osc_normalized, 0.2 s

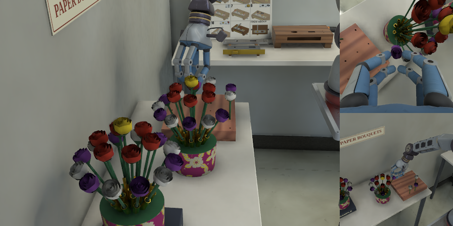R 797 211 164, 15 44 -89, 49 75 45, 23, tips 18 -18 146, 18 20 146, -18 10 142, -18 -9 142. Camera 705 1178 575, 14 -87 -47, -99 -13 -5

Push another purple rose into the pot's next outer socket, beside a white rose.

[-0.042, -0.107, 0.045, 0.000, 0.000, 0.000, 0.47, 0.000, -0.043, 0.001, 0.000, 0.048, 0.001, 0.000, 0.059, 0.013, 0.000, -0.065, 0.012]
